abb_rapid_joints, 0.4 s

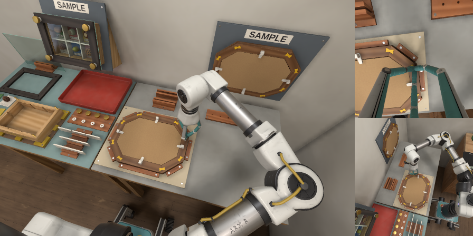R joints 125 51 -98 102 -76 95 -3, 546 -192 895, 1 0 -100, -60 -80 0, 0, tips 0 -3 199, 5 4 199, -4 4 199. Torso joints 173. Base. Camera 186 -238 1583, 53 13 -84, 25 -97 1
MoveAbsJ [124.6,51.3,-97.8,101.9,-76.3,95.4,-3.1], vmax, fine, tool0;
g_MoveTo 0.0;
Set_thumb [0.0,-2.7,198.9];
Set_index [4.5,4.0,198.6];
Set_middle [-4.1,4.2,198.8];
Set_torso [173.1];
Set_base [0.0,0.0,0.0];

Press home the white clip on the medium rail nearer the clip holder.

MoveAbsJ [126.1,52.1,-96.8,104.5,-74.8,96.9,-1.0], vmax, fine, tool0;
g_MoveTo 11.1;
Set_thumb [0.0,7.8,195.2];
Set_index [-7.7,-4.5,193.2];
Set_middle [7.7,-4.4,193.5];
Set_base [0.1,0.0,0.0];
